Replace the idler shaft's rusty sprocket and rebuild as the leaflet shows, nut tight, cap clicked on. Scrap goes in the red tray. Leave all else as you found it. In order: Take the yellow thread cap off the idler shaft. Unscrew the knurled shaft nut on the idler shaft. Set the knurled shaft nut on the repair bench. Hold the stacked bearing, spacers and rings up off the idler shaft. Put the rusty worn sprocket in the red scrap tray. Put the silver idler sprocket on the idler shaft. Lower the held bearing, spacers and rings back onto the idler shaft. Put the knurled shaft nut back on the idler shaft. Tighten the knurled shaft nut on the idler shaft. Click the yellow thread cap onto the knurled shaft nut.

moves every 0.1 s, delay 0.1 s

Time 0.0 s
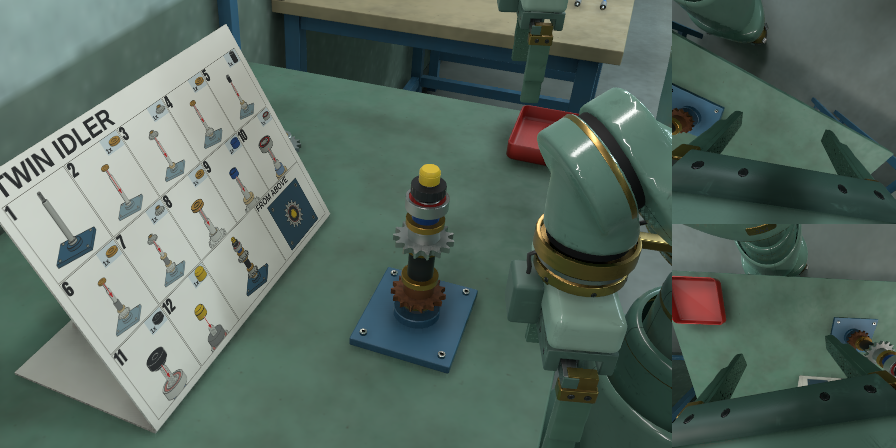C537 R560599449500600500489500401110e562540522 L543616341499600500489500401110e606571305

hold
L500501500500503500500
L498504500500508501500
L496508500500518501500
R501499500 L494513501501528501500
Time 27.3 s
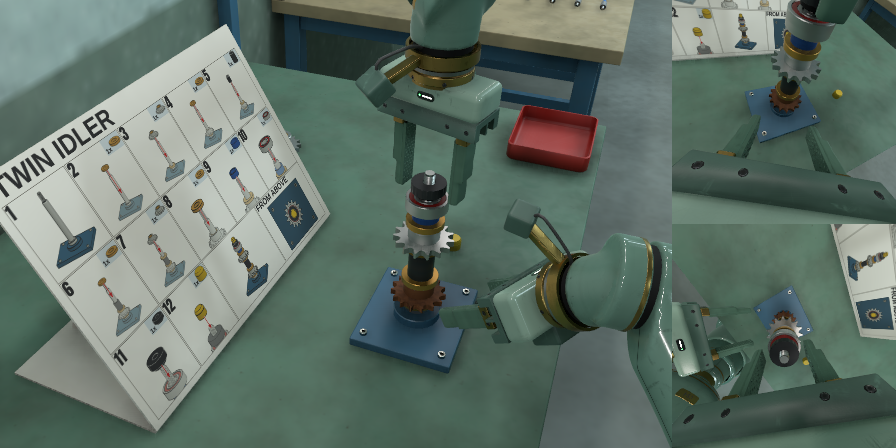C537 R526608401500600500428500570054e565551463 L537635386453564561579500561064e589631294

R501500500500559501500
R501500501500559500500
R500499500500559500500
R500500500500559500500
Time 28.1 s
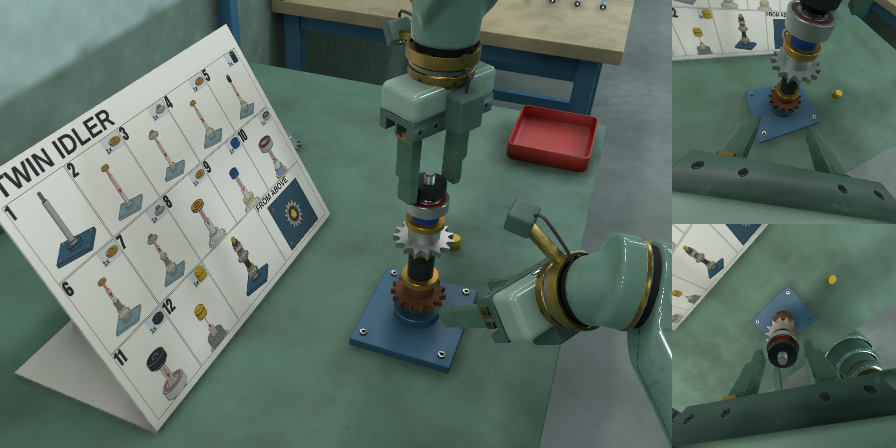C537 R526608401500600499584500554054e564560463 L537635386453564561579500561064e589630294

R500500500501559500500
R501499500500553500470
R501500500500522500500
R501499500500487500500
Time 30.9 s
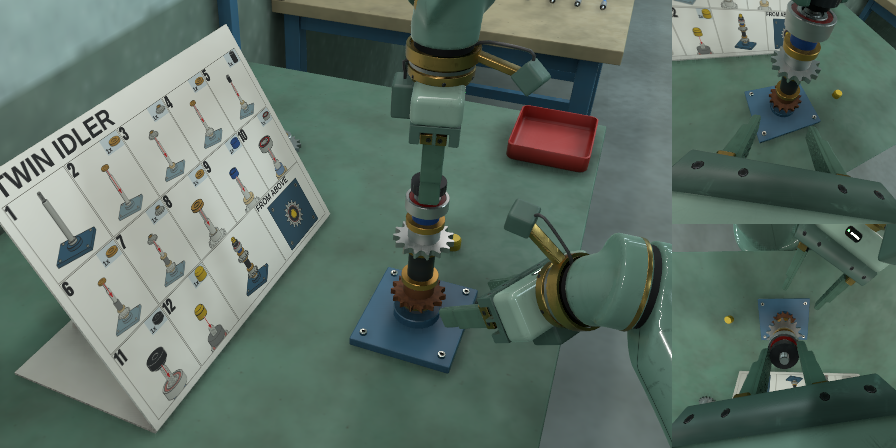C537 R526608401500600500493500400036e566543461 L537635386453564561579500561064e589631294

hold
hold
R500499500500512500518
R500499500500526500500
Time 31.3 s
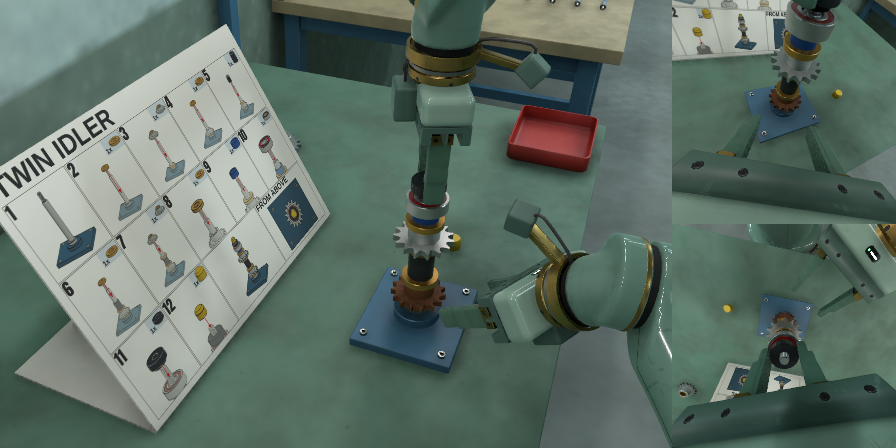C537 R526608401500600500501500400036e566543461 L537635386453564561579500561064e589631294

R500499500500540500500e499508503
R500499501500552500500
R500499501500558500500
R500499501500560500500
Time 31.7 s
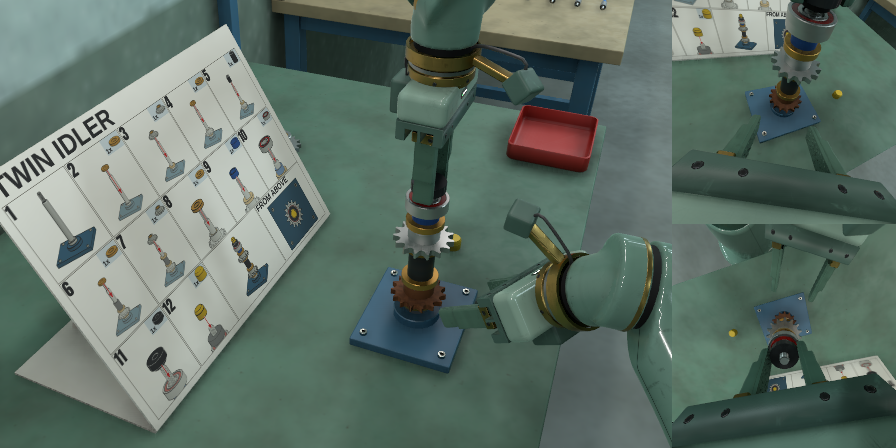C537 R526608400500600500449500414036e566545461 L537635386453564561579500561064e589630294

R501500500500560500500
R501500500500559500500
R501499500500559500500
R501499500500559500500
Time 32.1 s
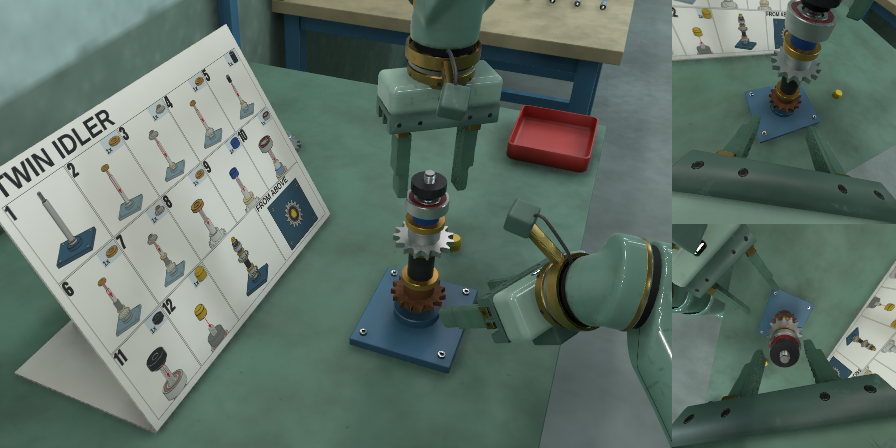C537 R526608401500600500401500488054e565548462 L537635386453564561579500561064e589630294

R501500500500559500500
R500500500500559500500
R501500500500559500500
R501500500500559500500
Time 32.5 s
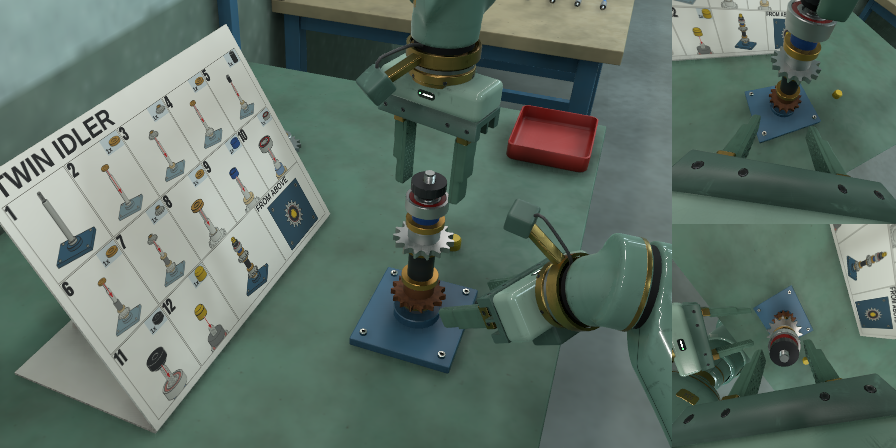C537 R526608401500600500429500570054e565550463 L537635386453564561579500561064e589630294

R501500500500559500500
R500500500500559500500
R500500500500559500500e498513500
R501499500500559500500
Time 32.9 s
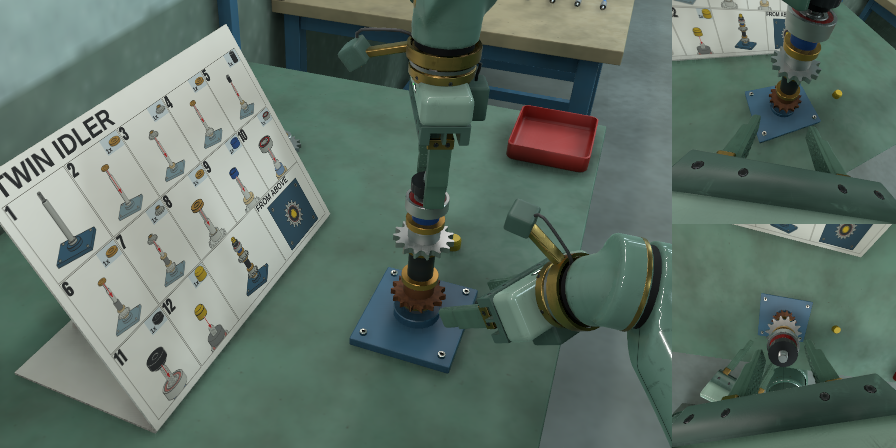C537 R526608401500600500510500599054e565554463 L537635386453564561579500561064e589630294

R501500500500559499500
R501500500500558499500
R501500500501558500500
R501500500501559500500
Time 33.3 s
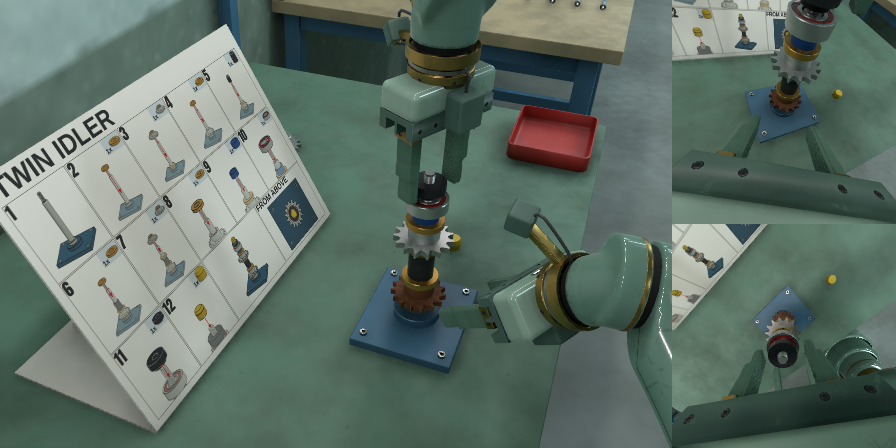C537 R526608401500600499584500554054e564560463 L537635386453564561579500561064e589631294

R500499500500559500500
R500500500500553500470
R500500500500522500500
R501500500500488500500
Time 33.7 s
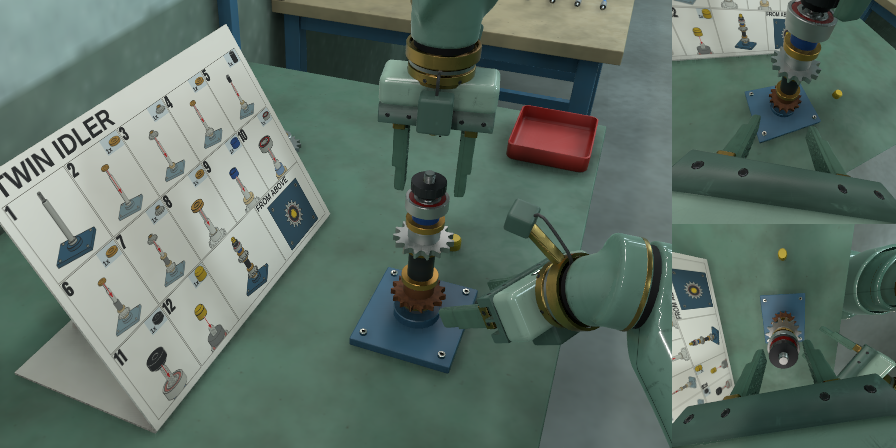C537 R526608401500600500596500471037e564564463 L537635386453564561579500561064e589631294

R501499500500462500500e500495500
R502499500500447500500
R502499500500441500500
R502499500500440500500
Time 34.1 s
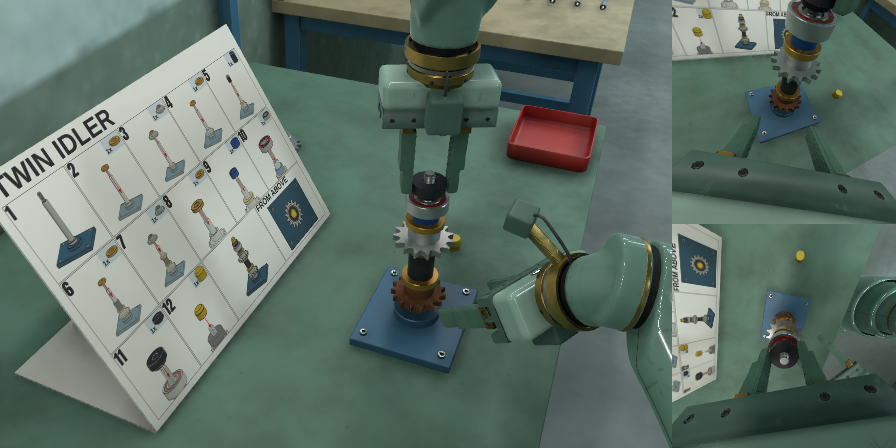C537 R526608401500600500599500516037e564562463 L537635386453564561579500561064e589631294

R502499500500440500500 L501499500
R503499500500440500500
R503499500500440500500
R503499500500440500500
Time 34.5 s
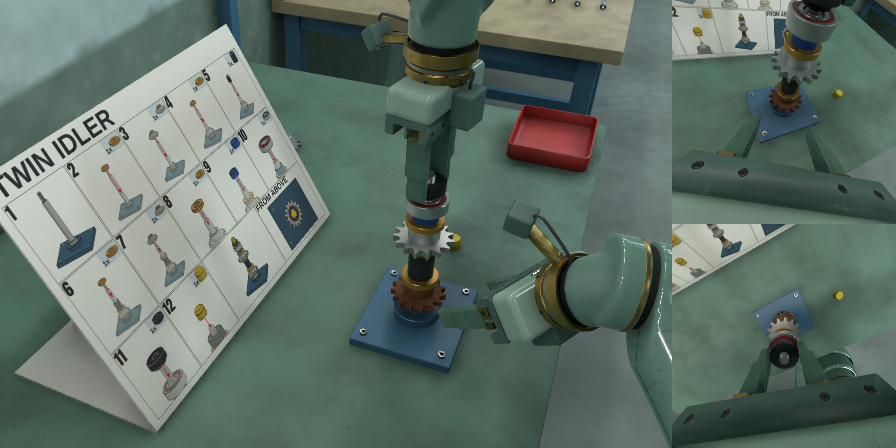C537 R525608401500600500548500588037e564556463 L536635386453564561579500561064e589631294

R503499500500441500500
R503499500500441500500
R503499501500440500500
R503499501500440500500
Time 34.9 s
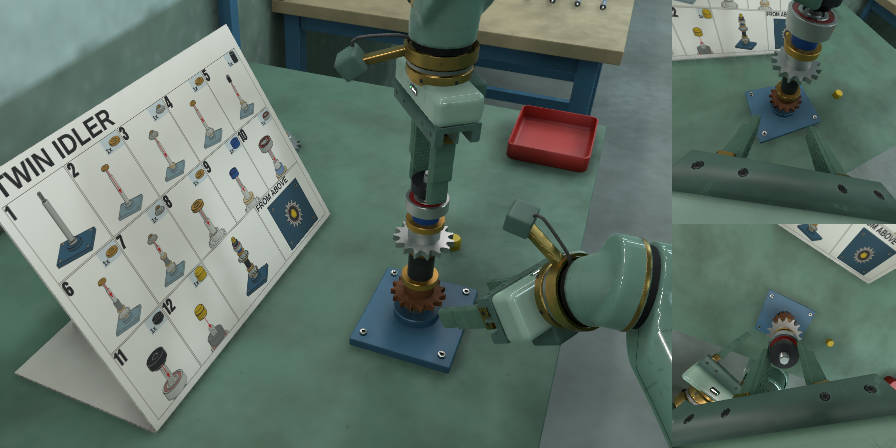C537 R525608400500600500462500592037e565552463 L537635386453564561579500561064e589631294

R503499501501441500500e502494501
R503499501501441500500
R503499502501440500500
R502499502501440500500
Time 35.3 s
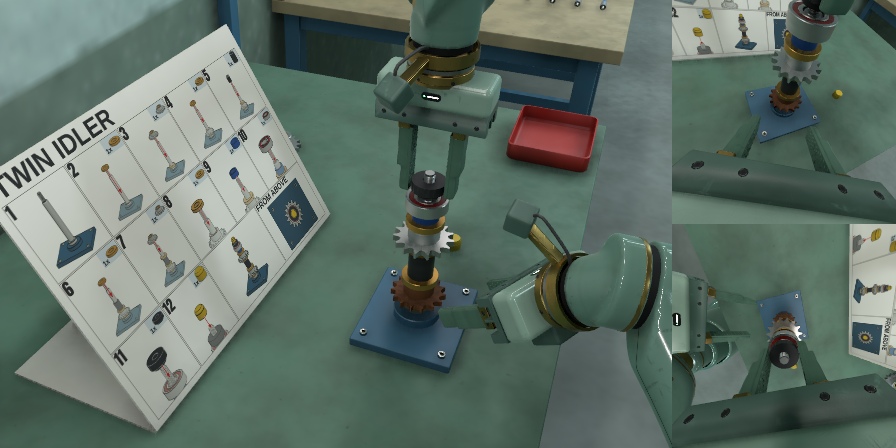C537 R526608400500600499404500528037e565549462 L537635386453564561579500561064e589630294

R502499502501441500500
R502499502500441500500
R501499502500440500500
R501499501500440501500
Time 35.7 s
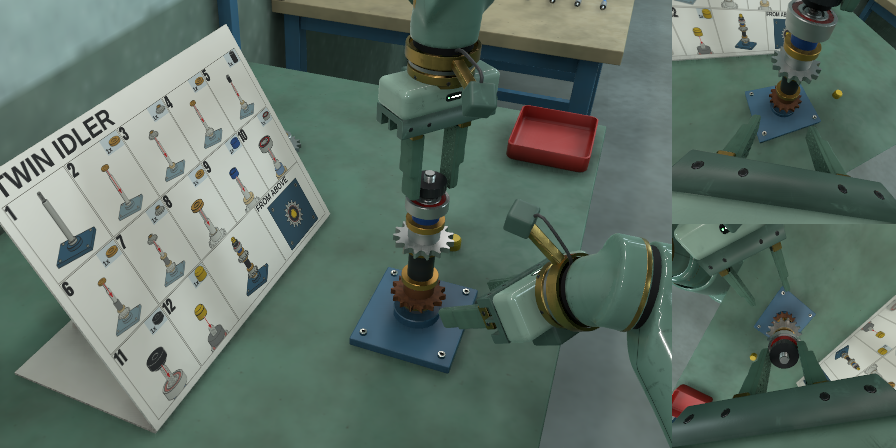C537 R526608400500600500418500442037e566545462 L537635386453564561579500561064e589630294

R501499501500441501500
R501499501500445501500
R501499501500465500500
hold
